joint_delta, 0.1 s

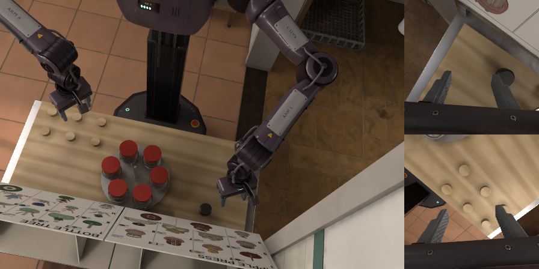R joints 102 53 -114 123 -74 -2 108, 385 -206 1073, 0 0 -100, 76 -65 0, 73. L joints 74 54 -89 85 -70 -18 -33, 547 330 1006, 18 9 -98, 47 -88 0, 62. Torso joints 904. Base. Camera 948 137 2227, -44 4 -90, -16 98 13

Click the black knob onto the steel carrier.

R500499500499500500500500 L490440527424438501697500 B500500500
